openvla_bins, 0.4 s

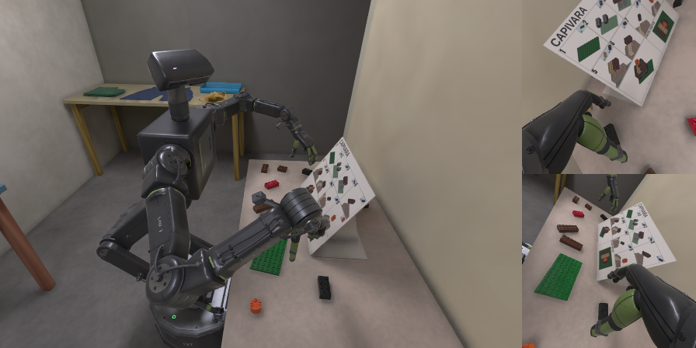R 105 182 673, -3 85 52, 47 -45 76, 94, tips 15 -8 124, 24 101 126, 6 101 126, -10 40 66, -21 39 60. L 199 -74 1219, -2 85 52, -78 -34 52, 93, tips 15 8 124, 23 -98 127, 6 -102 125, -10 -40 66, -21 -39 59. Base. Camera 680, 2 -85 -52

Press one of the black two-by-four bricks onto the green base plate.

178 175 146 129 87 102 252 128 128 128 128 128 128 128 128 128 128 128 128 128 128 128 162 140 166 128 129 127 246 128 128 128 128 128 128 128 128 128 128 128 128 128 128 128 128 128 128
